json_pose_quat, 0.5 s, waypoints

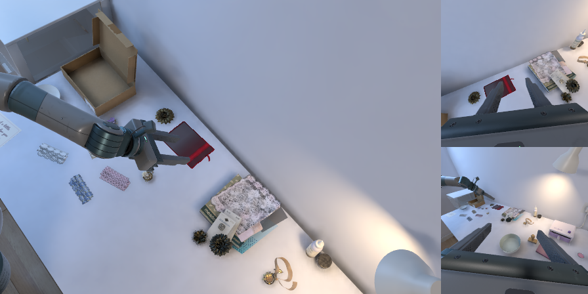R 588 -7 305, 7 91 -41, 96 -17 -23, 128. L 410 648 177, 61 35 -71, 49 -87 -2, 62. Camera 486 98 1221, 3 48 -88, 99 8 8
{"right": {"position": [0.588, -0.007, 0.305], "rotation": [0.416, -0.682, -0.491, -0.348], "gripper": 0.128}, "left": {"position": [0.410, 0.648, 0.177], "rotation": [0.104, -0.895, -0.229, -0.367], "gripper": 0.062}}

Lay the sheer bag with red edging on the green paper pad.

{"right": {"rotation": [0.416, -0.681, -0.491, -0.348]}, "left": {"position": [0.422, 0.740, 0.077], "rotation": [0.145, -0.855, -0.348, -0.356], "gripper": 0.045}}
